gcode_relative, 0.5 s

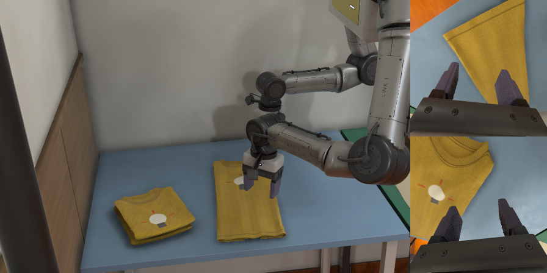R 261 -152 118, 6 0 -100, -78 -62 -4, 64. L 333 128 118, 7 0 -100, 80 -60 5, 64. Base. Camera 544 1344 907, -5 -89 -45, -99 9 -7

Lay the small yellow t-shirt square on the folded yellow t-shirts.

T1 G91 G1 X7.4 Y35.4 Z-2.8 A-0.1 B1.9 C15.9 S63.6
T2 G91 G1 X32.9 Y-36.1 Z-2.0 A0.4 B2.0 C-17.0 S63.7
